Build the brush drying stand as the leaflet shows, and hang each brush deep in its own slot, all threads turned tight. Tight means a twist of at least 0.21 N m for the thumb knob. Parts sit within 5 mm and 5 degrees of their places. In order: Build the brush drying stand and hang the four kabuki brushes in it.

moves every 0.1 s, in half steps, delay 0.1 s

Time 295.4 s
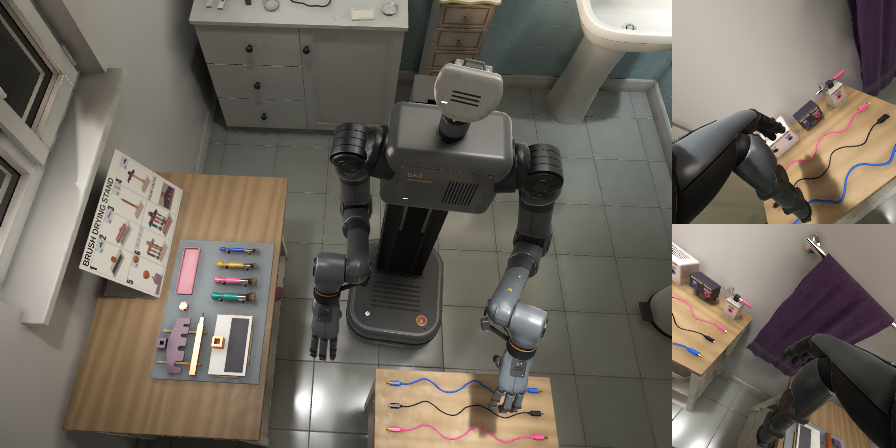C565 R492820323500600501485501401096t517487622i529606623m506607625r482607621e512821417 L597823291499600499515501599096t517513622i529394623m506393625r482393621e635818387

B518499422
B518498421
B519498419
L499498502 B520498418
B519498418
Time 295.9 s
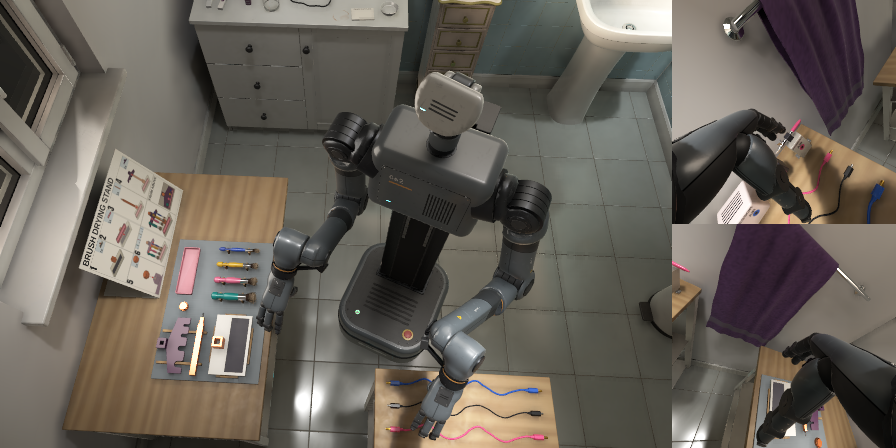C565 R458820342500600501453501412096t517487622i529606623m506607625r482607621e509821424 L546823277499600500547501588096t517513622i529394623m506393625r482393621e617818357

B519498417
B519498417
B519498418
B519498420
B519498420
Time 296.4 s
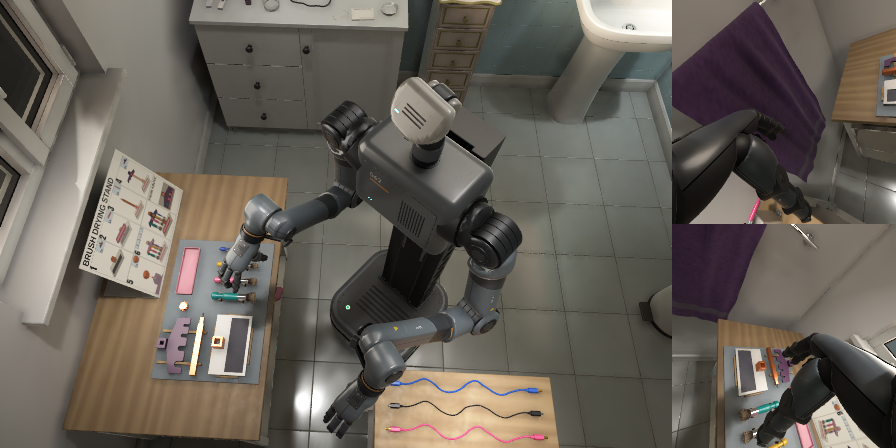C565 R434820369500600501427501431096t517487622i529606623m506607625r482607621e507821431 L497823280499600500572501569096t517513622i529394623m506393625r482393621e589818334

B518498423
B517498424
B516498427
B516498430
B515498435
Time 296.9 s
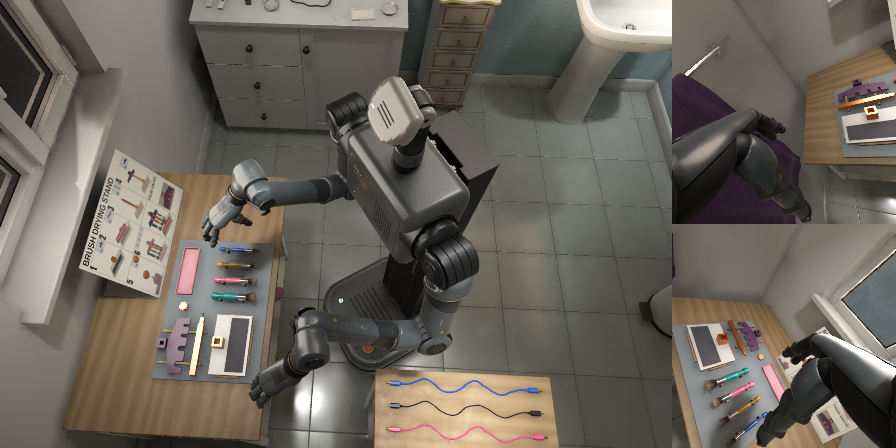C565 R420820400501600501411501455096t517487622i529606624m506607625r482607621e509821438 L454823297499600500589501545096t517513622i529394623m506393625r482393621e557818321

B514498439
R501500498 B513498443
L503500499 B512498447
B511498452
B510498458
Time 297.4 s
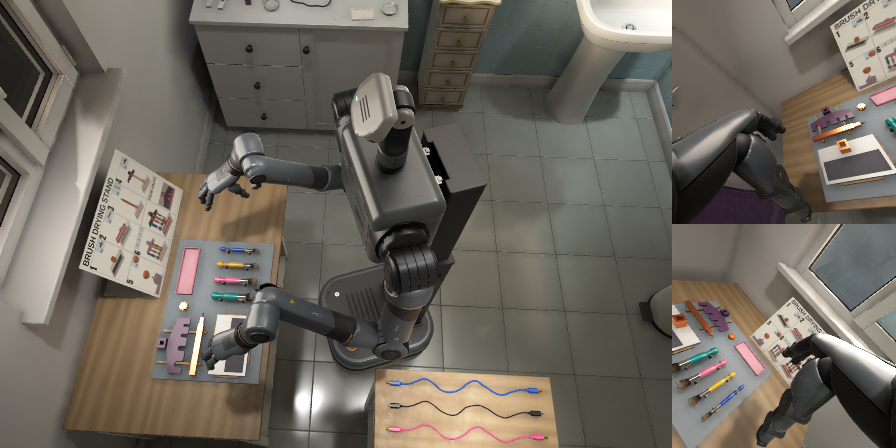C565 R416820426501600500403501477096t517487622i529606623m506607625r482607621e511821443 L426823317499600500597500524096t517513622i529394623m506393625r482393621e531818318

B508498463
B507498469
L503498499 B506498473
R501498498 B504498478
L501500498 B502498485
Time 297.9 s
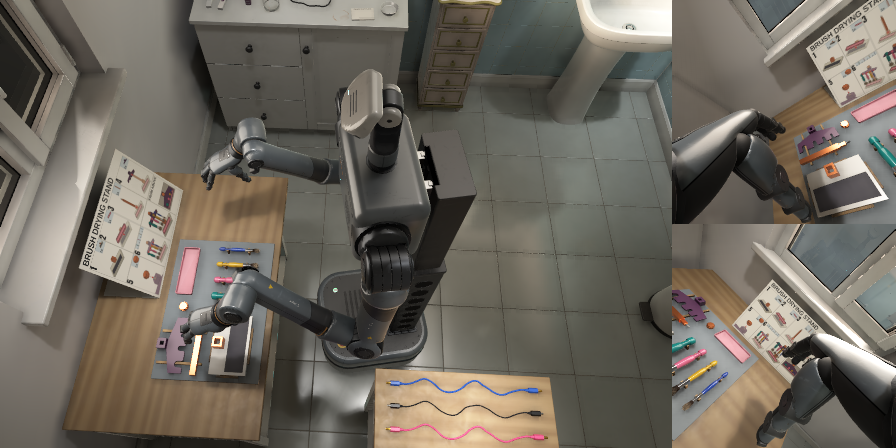C565 R416820440501600500401501488096t517487622i529606623m506607625r482607621e512821446 L413823330499600500599501512096t517513622i529394623m506393625r482393621e515818319

R501500498 L502500497 B501498490
hold
hold
hold
hold
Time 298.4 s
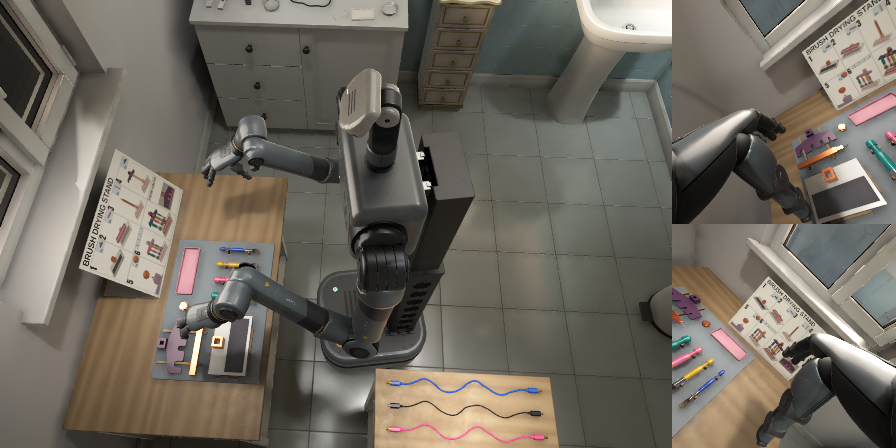C565 R416820442501600500400501491096t517487622i529606623m506607625r482607621e513821446 L411823333499600500600501509096t517513622i529394623m506393625r482393621e513818319

hold
hold
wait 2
B500500500
Rr500497501
Rr502477499
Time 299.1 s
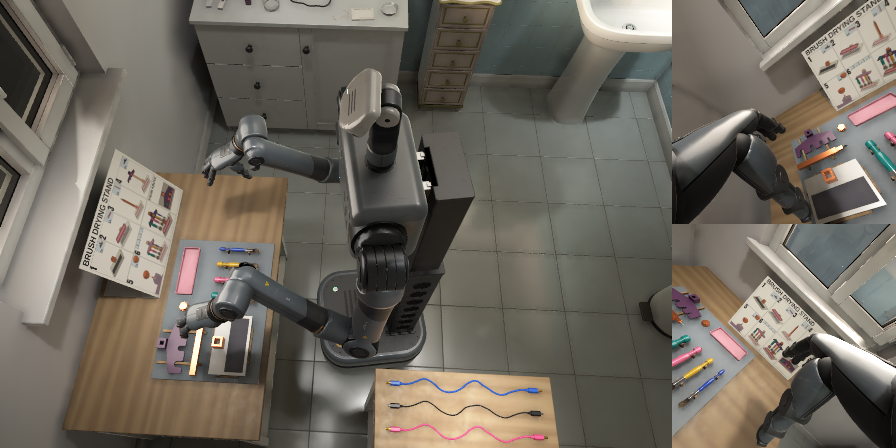C565 R416820443501600500400501491096t517487622i529606623m506607625r482607621e513821446 L411823334499600500600501509096t517513622i529394623m506393625r482393621e512818319

Rr505443481
Rr505439456
Rr503460450
hold
Rr500498488
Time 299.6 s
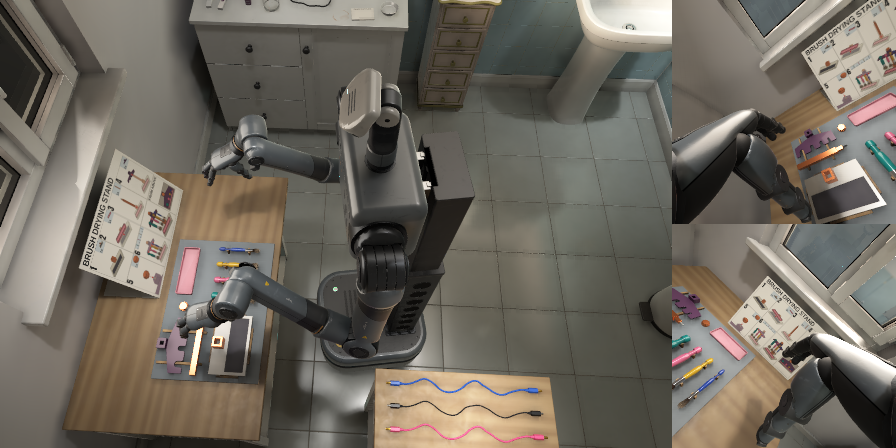C565 R416820443501600500400501491096t517487622i529606623m506607625r487541583e513821446 L411823334499600500600501509096t517513622i529394623m506393625r482393621e512818319

Rr500500494
hold
Lr500504501
Lr502523500
Lr505557482
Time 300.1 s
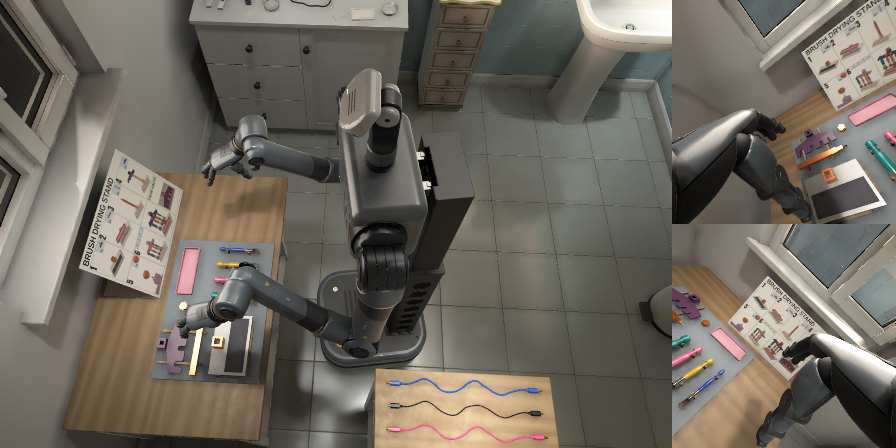C565 R416820443501600500400501491096t517487622i529606623m506607625r487540567e513821446 L411823334499600500600501509096t517513622i529394623m506393625r482394621e513818319

Lr505560457
Lr503541450
hold
hold
Lr500500494
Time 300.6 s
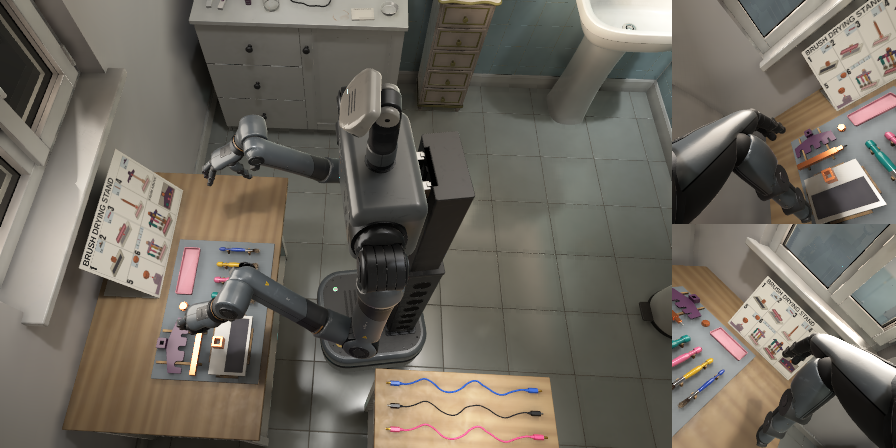C565 R416820443501600500400501491096t517487622i529606623m506607625r487540567e513821446 L411823334499600500600501509096t517513622i529394623m506393625r487460574e513818319

R494498503t500504501i500497501m500496500e492500509 L497500501t500496501i500503501m500504500r500499496
R474496513500502500500t500509502i499491501m500491500e472502537 L486502501500502500500t500491502i499509501m500509500
R449494517500504500500t500511501i499489501m500488500e447498560 L472506500500506500500t500489501i499511501m500512500
R421498506500506500500t500511501i499488500m500488500e425490570 L458508501500508500500t500489501i499512500m500512500
R403504484499508502500t500502500i500501500m500499500e415482569 L451510502500508500500t500488500i499511500m500512500
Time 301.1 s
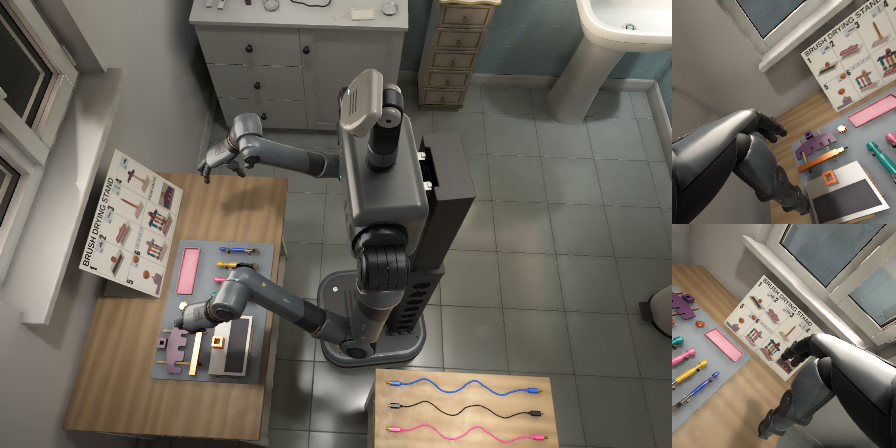C565 R413820444501600501400501492091t517493623i528599625m506601625r487540567e507821453 L409823334499600500600501508091t517507623i528401625m506399625r487460567e510817319

R406512458499510502500t500514501i500494501m500494500r500500498e419480537 L449510501500508500500t500488500i499512500m500512500
R416516438499508502500t500503500i500496500m500497500r500500499e425478515 L450510499500510500500t500488500i499512500m500512500
R428520424499508502500t500503500i500497500m500495500r500500501e431478495 L453508498500510500500t500488500i499511500m500512500
R435524417499506502500t500498499i500499499m500498500r500500501e437480480 L454508499500508500500t500489500i499512500m500512500
R439526413499506502500t500509500i500497500m500494500r500500499e440476480 L460508502500506500500t500491500i500505500m500510500
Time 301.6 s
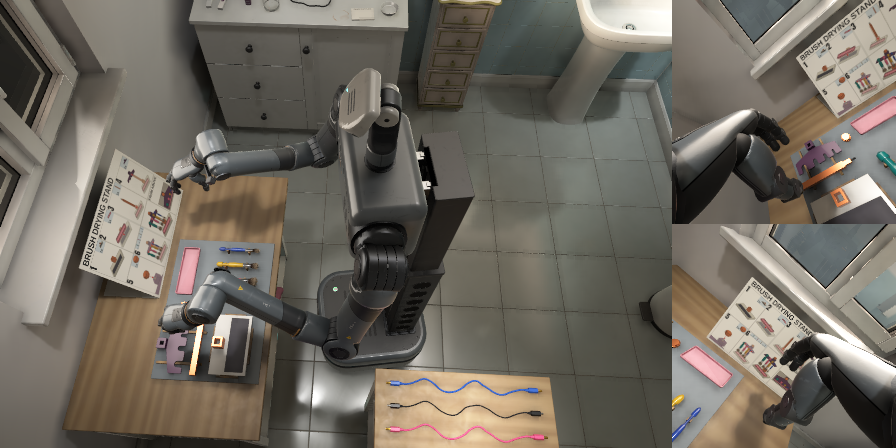C565 R389822436501600500400501500068t517506624i527589625m506591625r487540566e485815462 L395826334500600500600500499055t517489624i527419625m506418625r487460567e499814318

R445528415499506502500t500499500i500501500m500499500r500500499e444476473 L467506502500506500500t500492500i499506500m500505500
R453524425499504502500t500499500i500499500r500500501e452478475 L476504502t500498500m500503500
R465518436499502502500r500500501e458478485 L487502499499502502500t500497500
R476512454499502502500i500499500e470482488 L496500500t500496499i500503499m500504499r500500499
R486508471 Lt500499500i500500499m500501500
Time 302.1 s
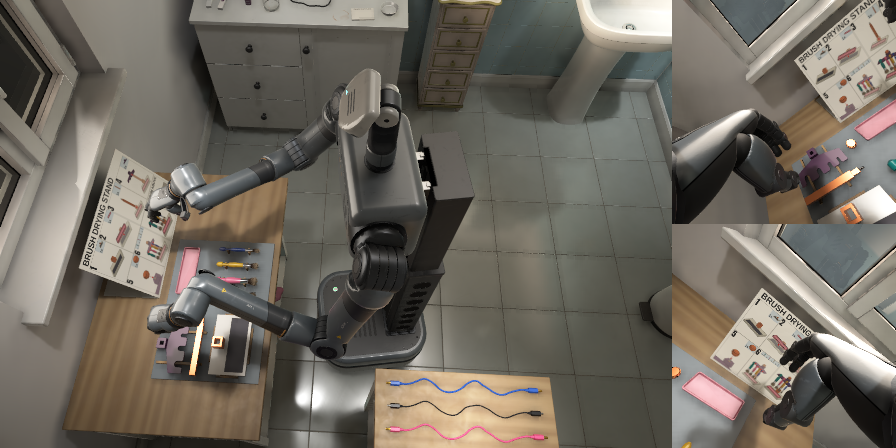C565 R372829414501600500400501506067t517505624i527589625m506589625r487540567e470809457 L386828334500600500600500494032t517478624i526429625m506429625r487460567e492812318

R495504485 Li500499500
Lt500501500i500499500
R501500498 Lm500499500
Lr500500501
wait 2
R500504500 L500504500
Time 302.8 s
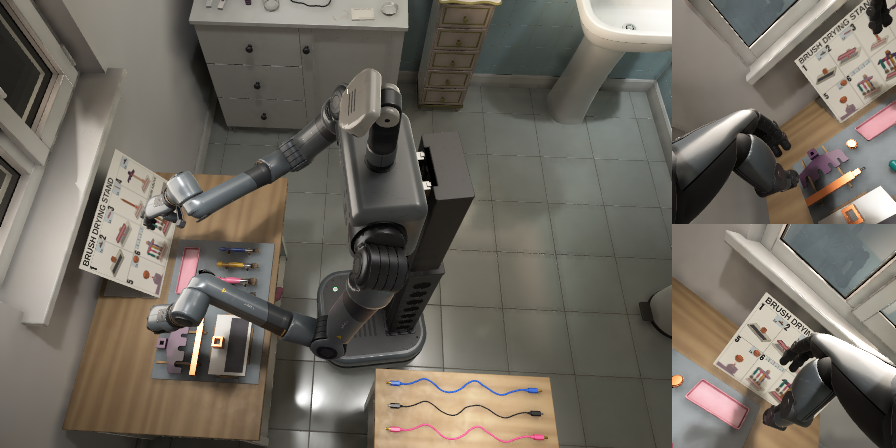C565 R370830410500600500400500507068t517505624i527589625m506589625r487540567e468808455 L386828334500600500600500494030t517477623i526430624m506430624r487460567e492812318

R500512500e500510500 L500512500e500510500
R500522500e499522502 L502522501e500522500
R499530502e499534502 L500530500e498534499
R500538500e500540500 L500538500e498540499
R500546500e503544499 L500546500e502542501
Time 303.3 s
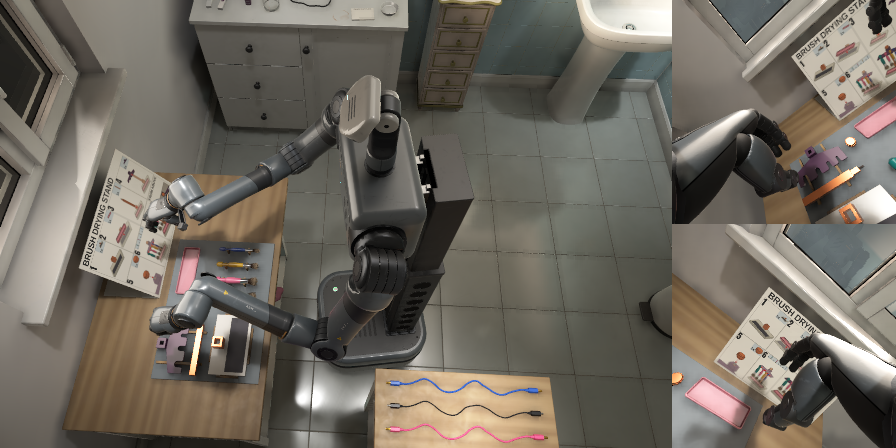C565 R370836410500600500400500507068t517505624i527589625m506589625r487540567e468812455 L386834334500600500600500494030t517477623i526430624m506430624r487460567e492816318

R500550500e503542499 L500550500e503542502
R502546501e502542501 L500546500e502540501
R502540501e500540500 L500542500e500540500
R500538500e500540500 L500540500e500540500
R500540500e500540500 L500540500e500540500
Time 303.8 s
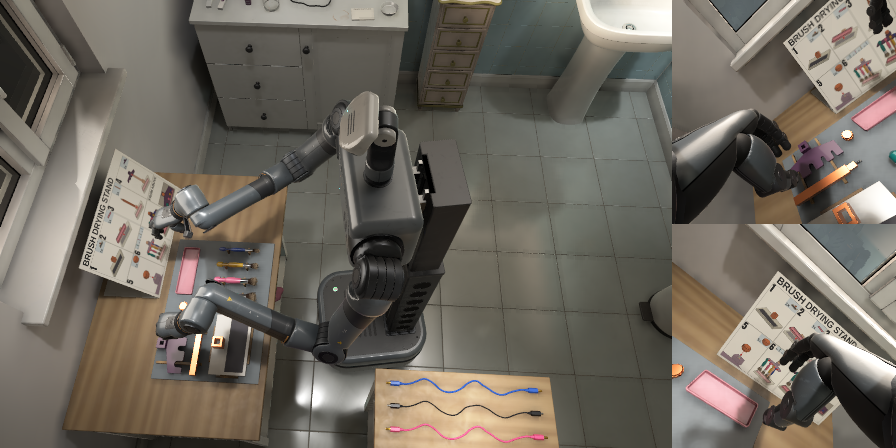C565 R370849410500600500400500507068t517505624i527589625m506589625r487540567e468823455 L386846334500600500600500494030t517477623i526430624m506430624r487460567e493828318

R500538500e500540500 L500538500e500540500
R500540500e500540500 L500540500e500540500
R500538500e500540500 L500538500e500540500
R500540500e500540500 L502540501e500540500
R500538500e500540500 L502538501e500540500
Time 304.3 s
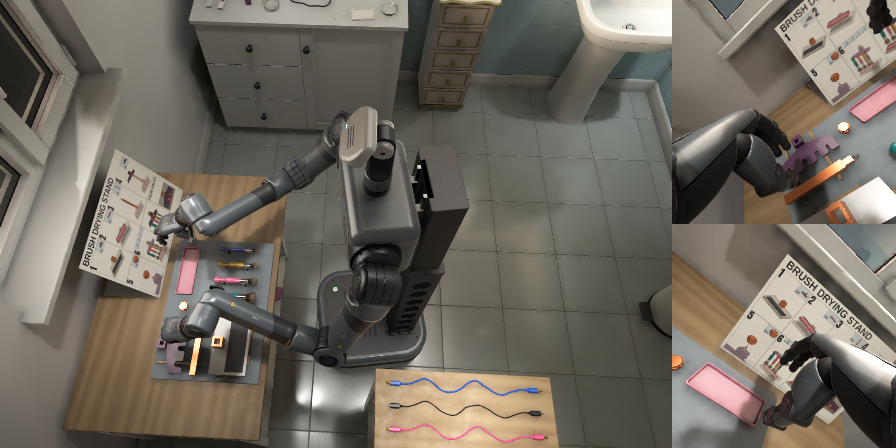C565 R370860410500600500400500506068t517505624i527589625m506589625r487540567e468835455 L386858334500600500600500494030t517477623i526430624m506430624r487460567e493839318

R500540500e500540500 L500540500e500540500
R500538500e500540500 L500538500e498540499
R500542500e500540500 L500540500e500540500
R500538500e500540500 L500538500e500540500
R502538501e500540500 L501540498e500540500
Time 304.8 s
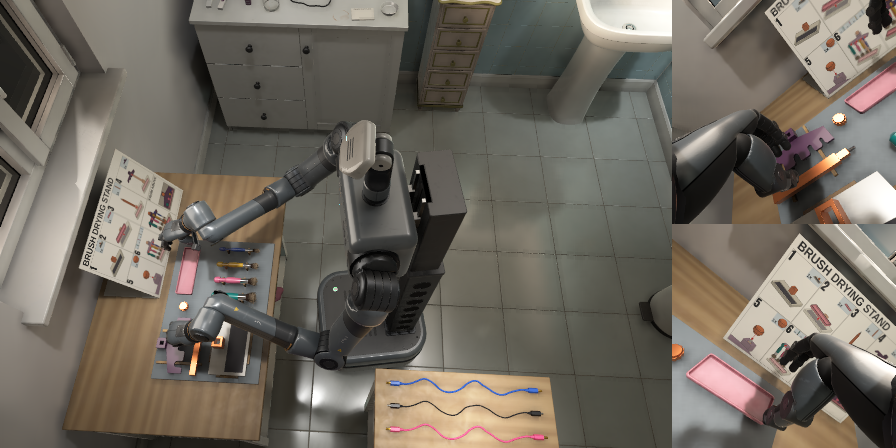C565 R370870410500600500400500506068t517505624i527589625m506589625r487540567e468846455 L386868334500600500600500494030t517477623i526430624m506430624r487460567e493850318

R500540500e500540500 L500540500e500540500
R500540500e500540500 L500540500e500540500
R500538500e500540500 L500538500e500540500
R500538500e500540500 L500538500e500540500
R500536500e497540501 L500534500e498540499
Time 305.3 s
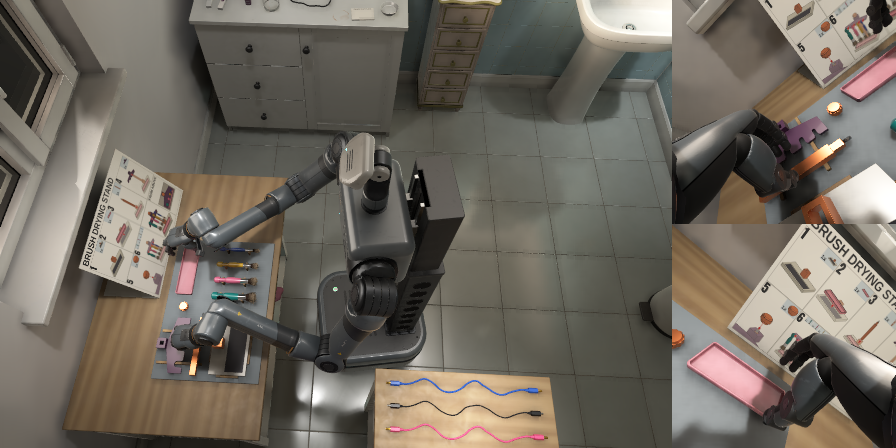C565 R370882410500600500400500506068t517505624i527589625m506589625r487540567e468857455 L386880334500600500600500494030t517477623i526430624m506430624r487460567e493861318

R500528500e496538500 L500528500e496538500
R500516500e497526501 L500518500e496526500
R503506499
L502500501
hold
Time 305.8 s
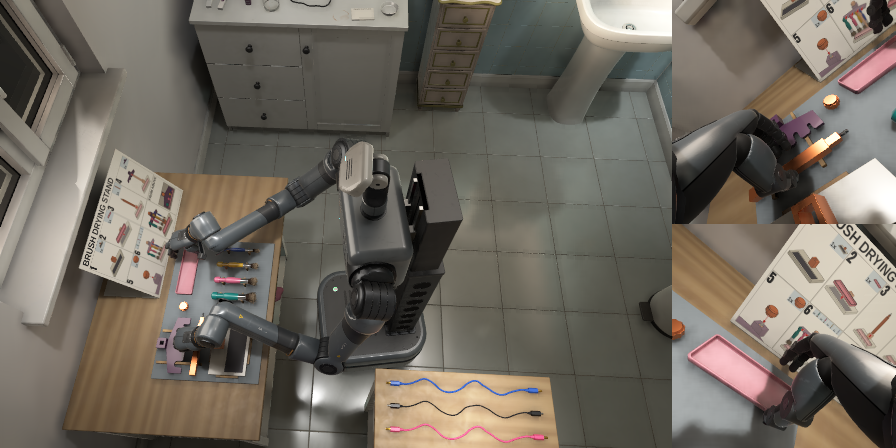C565 R370887410500600500400500506068t517505624i527589625m506589625r487540567e468865455 L385885334500600500600500494030t517477623i526430624m506430624r487460567e492869318

R500502500
hold
hold
L500500500e500490472
R500500500 Le500474440
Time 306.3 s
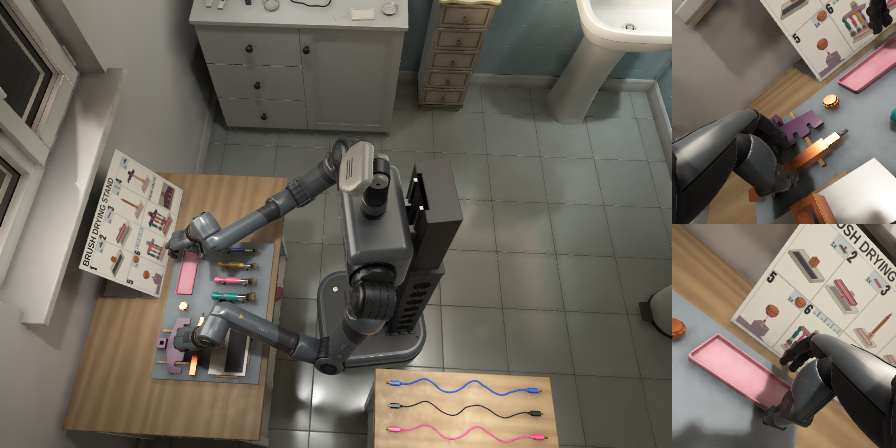C565 R370887410500600500400500506068t517505624i527589625m506589625r487540567e468864455 L386885334500600500600500494030t517477623i526430624m506430624r487460567e492869318

L499498497e498464427
Le497460429
Le495456433
Le494450437
L500498500e491446442
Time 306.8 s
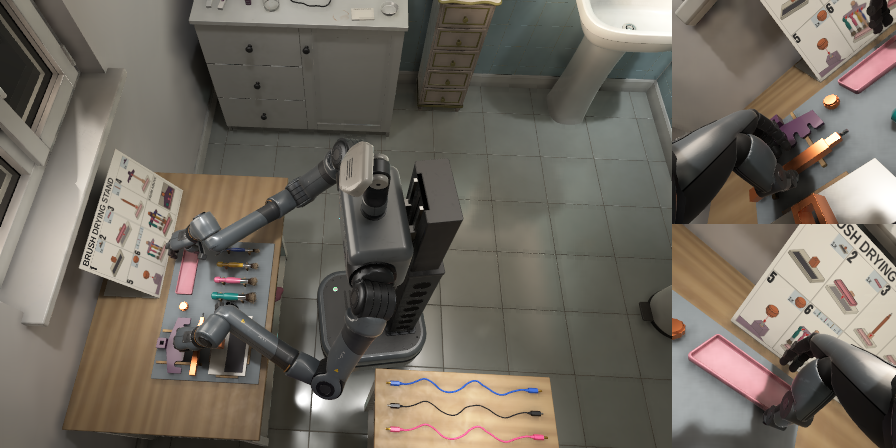C565 R370887410500600500400500506068t517505624i527589625m506589625r487540567e468865455 L386885334500600499600500494030t517477623i526430624m506430624r487460567e491859300

Le491442447
Le492452461
hold
L500500500
hold
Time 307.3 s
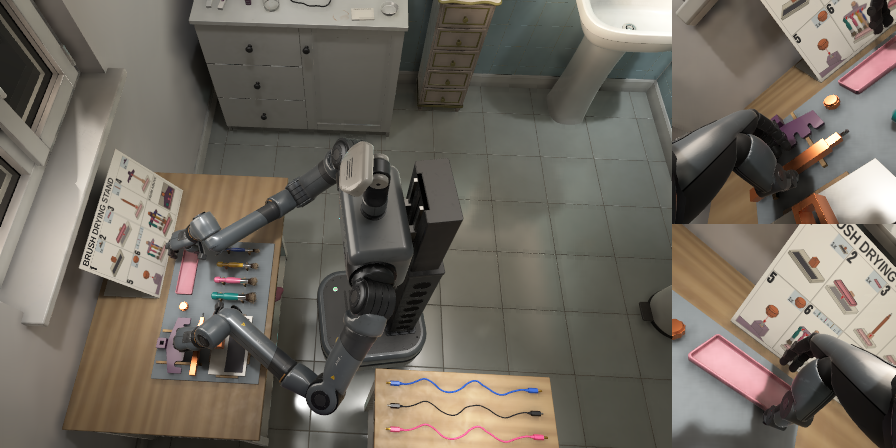C565 R370887410500600500400500506068t517505624i527589625m506589625r487540567e468864455 L386885334500600500600500494030t517477623i526430624m506430624r487460567e489847289

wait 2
Re485486531
Re471470559
Re466462564
R502502501e466456559
Re467450555
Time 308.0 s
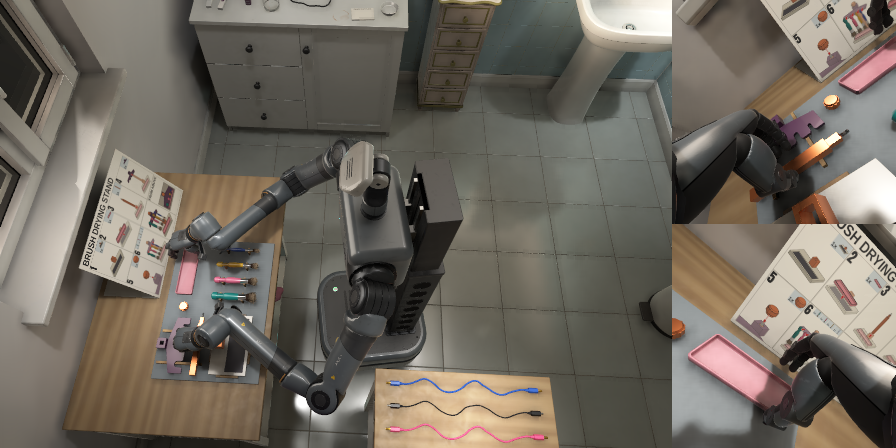C565 R370887410500600500400500507068t517505624i527589625m506589625r487540567e463859464 L386885334500600500600500494030t517477623i526430624m506430624r487460567e489847289

R501500498e465446549
Re466442543
Re476454530
hold
R502500501
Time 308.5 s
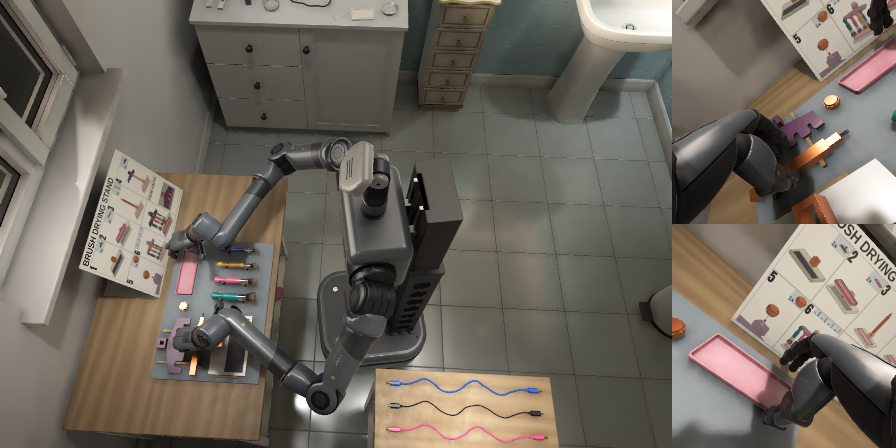C565 R370887410500600500400500507068t517505624i527589625m506589625r487540567e455845477 L386885334500600500600500494030t517477623i526430624m506430624r487460567e489847289

hold
hold
R496512500 L501512498502500501500
R493524501501500498500 L501522498502502501500
R496528500 L501528498
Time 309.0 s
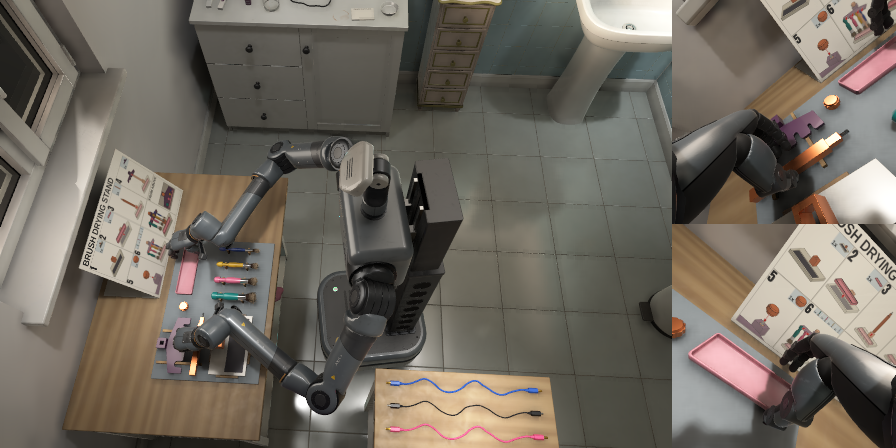C565 R370888410500600500400500507068t517505624i527589625m506589625r487540567e455845477 L386886334500600500600500494030t517477623i526430624m506430624r487460567e489847289

R498526499t500502500i500499500m500497500 L501526498t500498500i500501500m500503500
R500520500t500504500i500496500m500495500 L501520498t500496500i500503500m500505500
R499512502m500495500 L500512500t500496500
R500506500t500504500i500497500m500495500 L500506500t500496500i500503500m500505500
R500504500t500504500i500496500m500495500 L500504500t500497500i500503500m500505500
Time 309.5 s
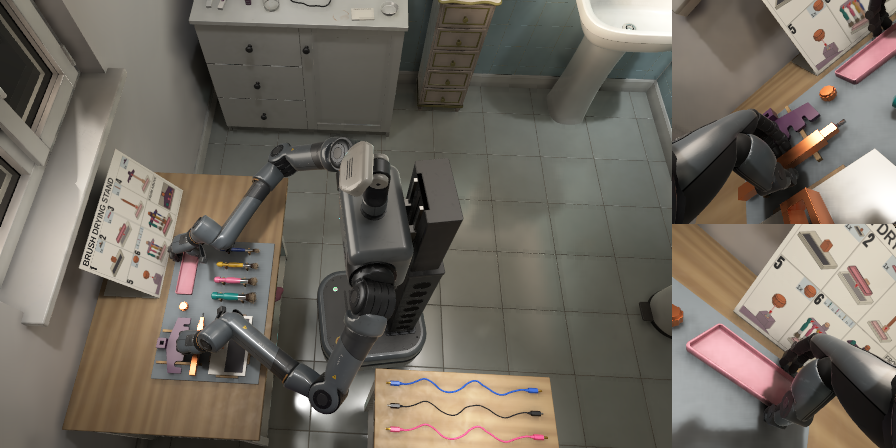C565 R369894410501600500400501507063t517507624i527587625m506586625r487540567e455847475 L386892334500600500600500493026t517474623i525432624m506433625r487460567e491849290

Ri500496500m500495500 Lt500497500i500503500m500505500
Rt500504500i500496500m500495500 Lt500497500i500503500m500505500
Rt500499500i500496500m500499500 Lt500496500i500503500m500501500
Ri500495500 Lt500501500i500503501m500499500
Ri500495500 Li500503501
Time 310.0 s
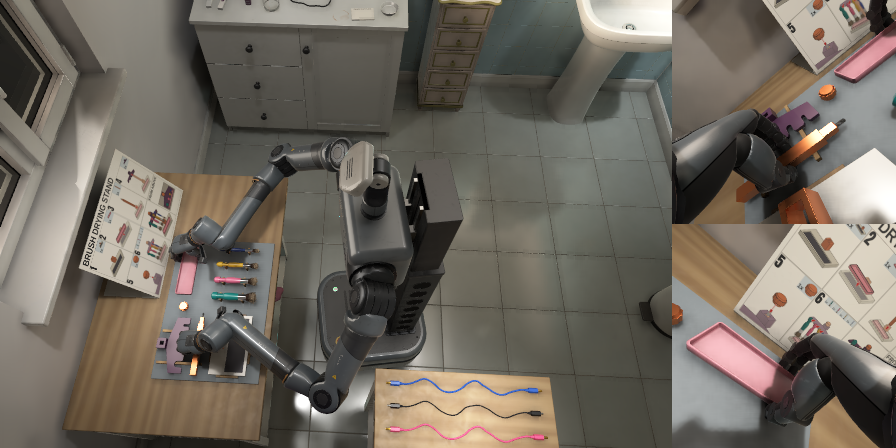C565 R369895410500600500400500507054t517510624i527581625m506580625r487540567e455847475 L386892334500600500600500493017t517471624i525436624m506439625r487460567e491849290

Rt500504500i500499500m500498500 Li500504500
R500494500t500512499i500497499m500495499r500500498 L500494500i499507500
R503484499t501519498i500494499m500492498r500500497 L500484500t500495499i500503499m500503499r500500499
R502466497t501518498i499492499m500492498 L501466498504500500500t501488497i500505498m500505498r500500497
R503450490t501518498i499490499m500490498r500500497e487482502 L499448497509500500500t501481495i500507497m500508497
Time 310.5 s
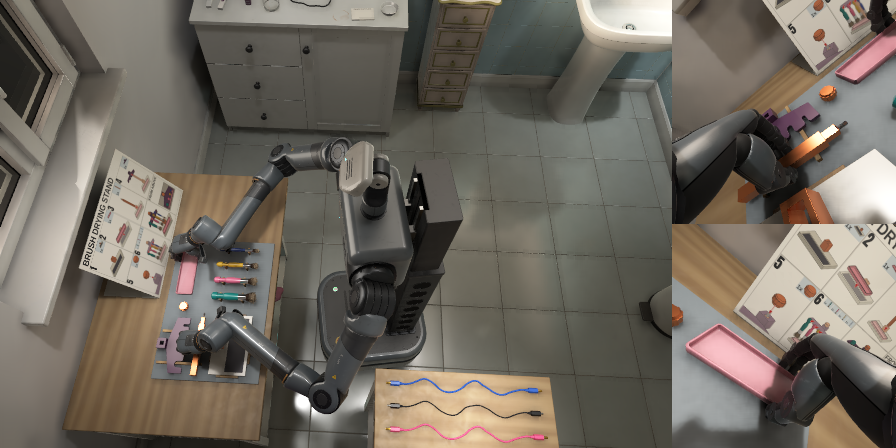C565 R369894410501600500400501507051t517511624i526579625m506579625r487540565e455847476 L386891334500600500600500493017t517473624i525441626m506438625r487460567e490849290

R514440464r500500497e481482489 L496436491519500499500t502482495i499508497m500508497r500500497
R527444437r500500497e478488469 L494432483531500499500i499509497r500500497
R533458418r500500497 L495440481536500497500m500508496r500500497
R535472410 L495452481536500497500r500500497
R539480407t502519498r500501497 L494460483536500497500r500500497
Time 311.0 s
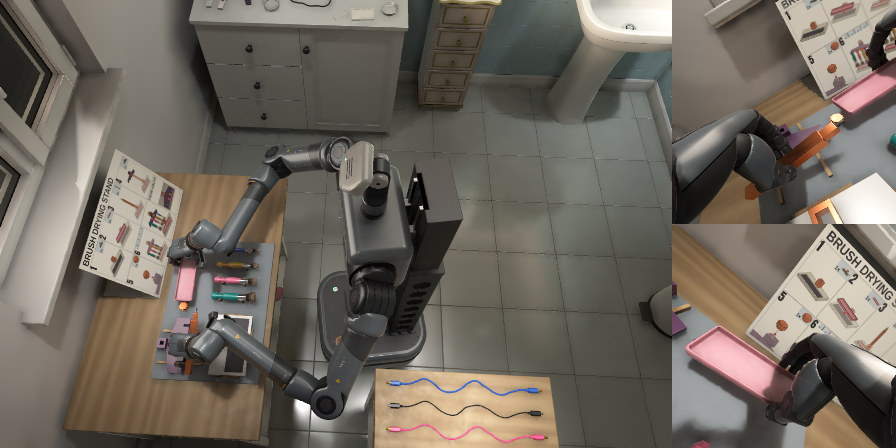C565 R373881400500600500400500507051t516511624i526579625m506579624r487540561e450844470 L385877332501598518600501493013t517469623i525440625m506439625r487460563e491844286

R543482409 L494464483534500496500
R548486412e489498438 L495466481534500496500m500508497r500499497
R554488413r500501498e492498440 L494464483535500499500
R560494419e500502443 L494464483535500499500
R567498423e506506446 L496466484536500497500r500499499
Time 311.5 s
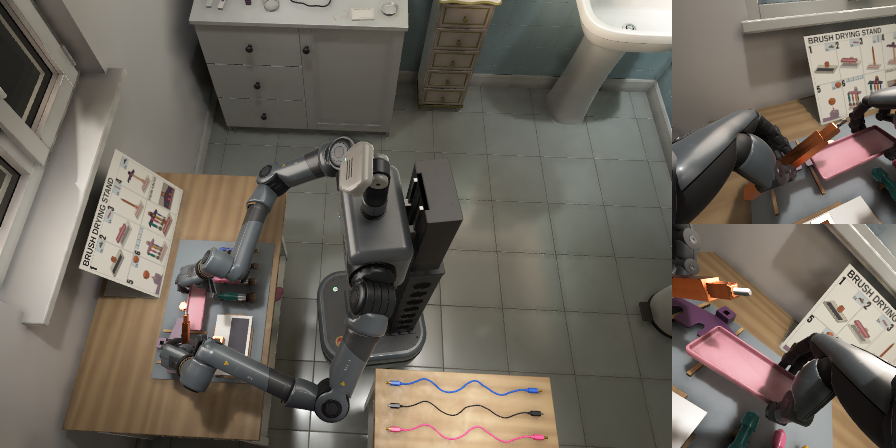C565 R386876372500600500400500507051t517511624i526579625m506579624r487541558e447844453 L383865328504585553600500493013t517469623i525440625m506440624r487459558e493844284

R573502429e501498454 L495466485536500497500
R579508434e489480464 L495466485533500498500
R579514442e489478466 L495470485529500498500
R577518445e504494461 L497478489524500498500
R564528456 L499484495517500498500
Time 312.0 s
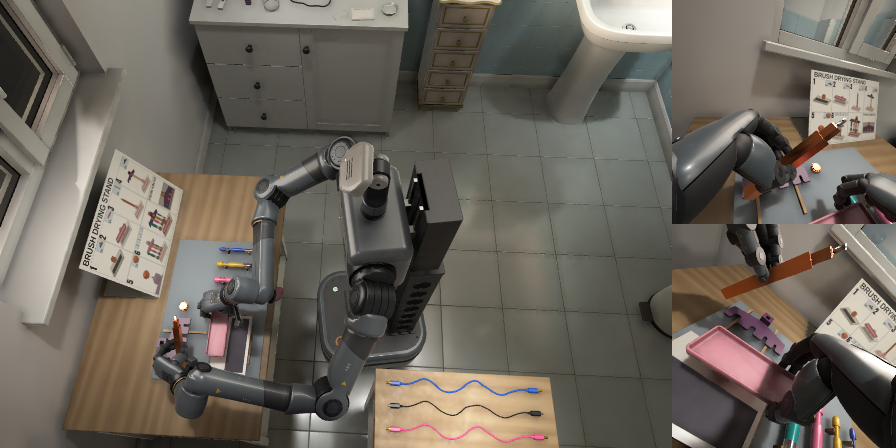C565 R406878353500600500400500507051t517511624i526579625m506579624r487542556e446842440 L381855324505564577600501492013t517469623i525440625m506440624r487458557e491845286

R545538470 L499488495512498500500
R522538485
R507530495 L500498500
R503516499
hold
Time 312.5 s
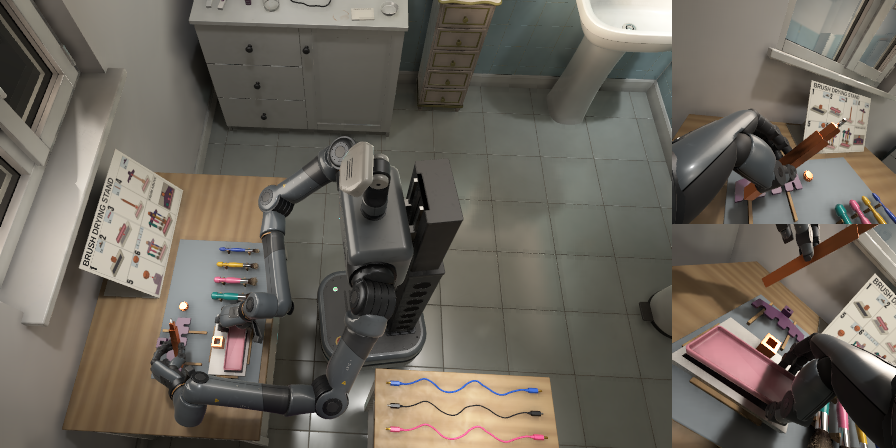C565 R416886345500600500400500507051t517511624i526579625m506579624r487542556e450845434 L381852323505556583600500493013t517469623i525440625m506440624r487458557e491846287

hold
hold
R499506502494502494500
R500514504490502490500
R500516504493502492500
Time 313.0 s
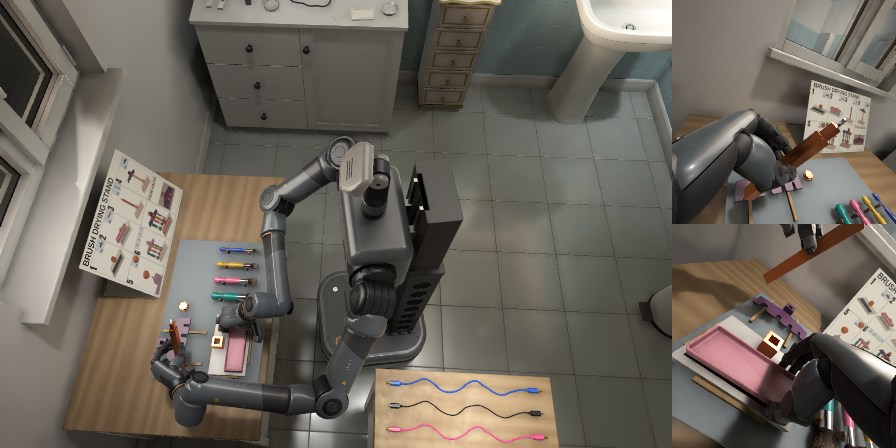C565 R417888345502600499400502507051t517511624i526579625m506579624r487542556e450846435 L381852323505556583600500493013t517469623i525440625m506440624r487458557e491846287

R499512502
R500508500
R499506497
R498502496499500502500
R496502495498500503500t501514499i500493499m500493499r500501500
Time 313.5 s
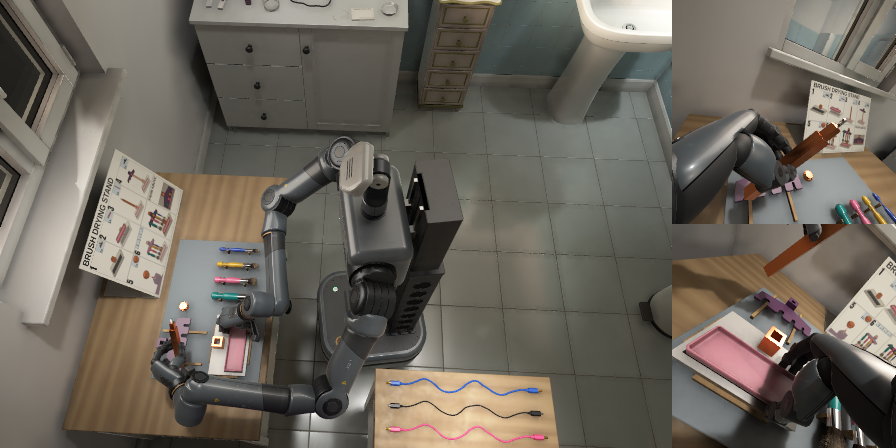C565 R416891345505600496401506508051t517511624i526578625m506578624r487542556e451847436 L381852323505556583600500493013t517469623i525440625m506440624r487458557e491846287

Rt500505500i500498500m500498500
R500504500t500499500i500501500m500501500r500499500
Rt500499500i500502500m500502500r500499500
Rt500499500i500502500m500503500
Rt500499500i500503500m500503501
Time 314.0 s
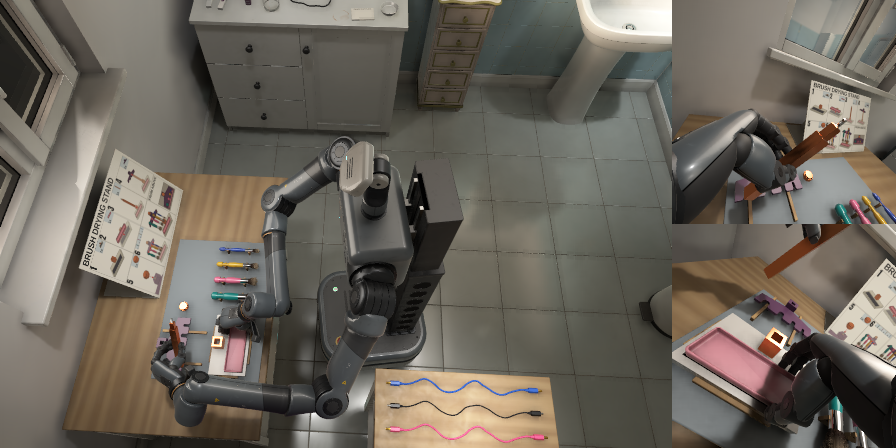C565 R416891345504600495400504508054t517509624i527580625m506579624r487542556e451847435 L381852323505556583600500493013t517469623i525440625m506440624r487458557e491846287

R500502500t500496500i501508500m500508501r500500502
R500496500t500493500i501511500m500512501r500499505
R499486502t500495500i501508500m500514501r500499505 L502500501503502499500
R495466504500498500500t500499500i500502500r500499506e487486506 L510500503508502498500
R488450509t500503500i500498500m500497500r500500506e482480511 L521500507514500499500
